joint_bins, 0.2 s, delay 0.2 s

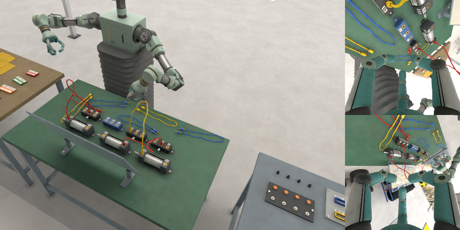R joints 40 75 -16 123 -92 83 104, 414 -261 351, 32 69 -64, -22 72 66, 28, tips 0 -22 133, 19 11 132, -19 11 132. L joints 30 53 1 113 142 -135 -104, 430 327 241, 19 -51 -84, 96 -10 27, 40, tips 0 28 147, 24 -14 147, -25 -14 146. Torso joints 435. Base. Camera 1329 1013 1234, -64 -28 -71, -46 89 6

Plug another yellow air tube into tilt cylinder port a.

175 104 87 115 89 173 130 50 128 128 128 128 128 128 128 128 128 128 128 128 127 128 128 128 71 128 128 128 128 128 128 128 128 128 128 128 128 128
